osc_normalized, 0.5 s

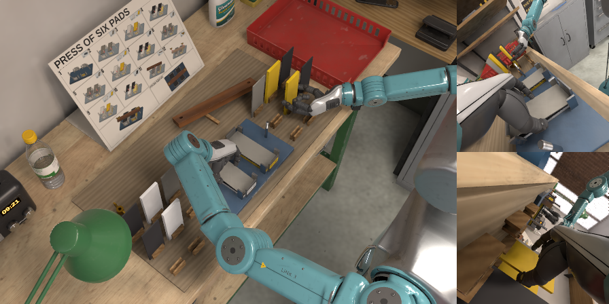R 557 -260 980, 98 2 -19, -2 100 1, 39, tips 16 10 125, 15 84 126, 6 43 74. L 556 43 952, -15 -2 -99, 1 100 -2, 33, tips 16 -13 124, 15 -80 125, 7 -44 67. Base. Camera 114 597 2107, 35 -43 -83, -79 -62 0

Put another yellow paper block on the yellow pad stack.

[0.002, 0.001, 0.001, 0.000, 0.000, 0.000, 0.27, -0.002, 0.019, 0.000, 0.000, -0.015, 0.000, 0.000, 0.000, 0.000, -0.001, 0.000, -0.044, 0.000, 0.000, 0.000, 0.62, 0.000, 0.014, 0.002, -0.002, -0.014, 0.002, 0.000, 0.000, 0.000, 0.000, 0.000, 0.000]
